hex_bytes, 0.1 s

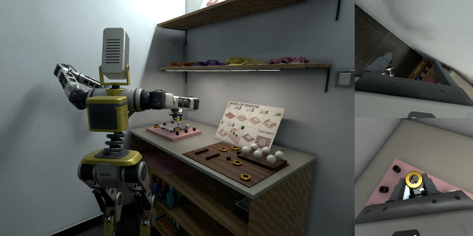R -2 397 1700, 14 74 66, 98 -1 -21, 45. L -566 325 1504, -30 94 16, 47 0 88, 110. Base. Camera 493, 0 22 97, 100 1 0

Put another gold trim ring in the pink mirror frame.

8957588B08CC80672DAD9800800800800800800000800800800
